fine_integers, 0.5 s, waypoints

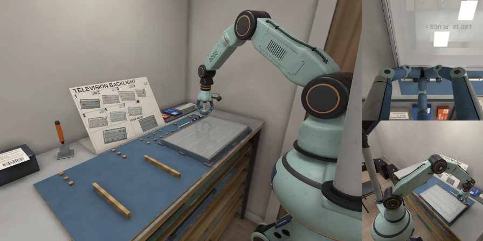R 534 -233 56, 0 0 -100, 50 86 0, 10, tips 0 -13 133, 11 7 133, -11 6 133. Base. Camera -8 674 440, 57 -73 -37, -78 -62 1
53389,-23317,5591,-8200,-30312,-50,975,0,-1330,13312,1060,682,13274,-1132,582,13316,0,0,0

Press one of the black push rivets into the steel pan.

53365,-23321,4590,-8200,-30306,-52,0,0,-281,12562,-186,-266,12175,372,-207,12109,-11,7,0
